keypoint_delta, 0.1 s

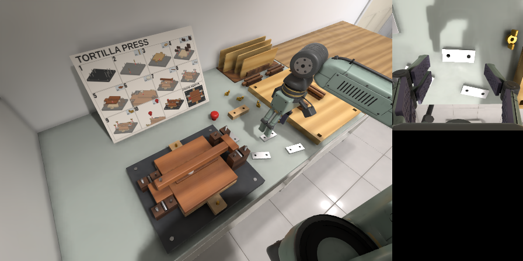R 289 494 433, 0 100 -1, 84 1 54, 80. Base. Camera 1444, 2 78 63, 100 -3 0

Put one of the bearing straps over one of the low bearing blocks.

R502515501497500504501500497 B500500500
